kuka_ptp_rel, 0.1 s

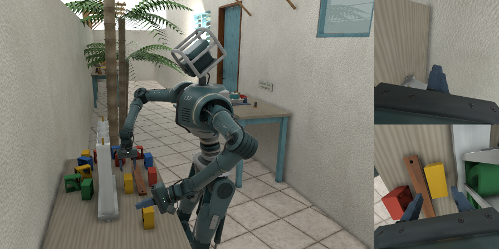R joints 86 48 -125 105 -104 55 -27, 395 -239 137, -1 0 -100, 100 -1 -1, 64. L joints 28 88 -84 120 -69 -37 49, 404 345 229, 91 -24 -34, 33 -9 94, 0. Torso joints 492. Base. Camera 519 1425 865, -27 -92 -27, -96 28 0

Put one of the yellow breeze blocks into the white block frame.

R: PTP_REL {A1 0.04, A2 0.04, A3 -0.01, A4 0.13, A5 -0.09, A6 0.03, A7 0.12}
L: PTP_REL {A1 -0.04, A2 0.06, A3 -0.03, A4 0.04, A5 -0.12, A6 -0.07, A7 0.11}
SET_base({forward 1.7, left 6.2, turn_left -0.29})
